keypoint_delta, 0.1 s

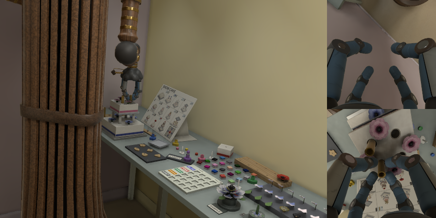R -151 474 2011, 1 100 2, 53 -2 85, 28, tips 0 -24 178, 24 0 179, 0 24 179, -24 0 179. L -745 282 2124, 0 100 0, 56 0 -83, 60, tips 0 40 179, 40 0 179, 0 -40 179, -39 0 179. Base. Camera 709, 3 25 97, 99 -10 0

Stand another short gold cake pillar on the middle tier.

R501486500497501496502501503t500500500i500500500m500500500r501500500 L500500500503500496498500504t500500500i500500500m500499500r499500500 B500500500
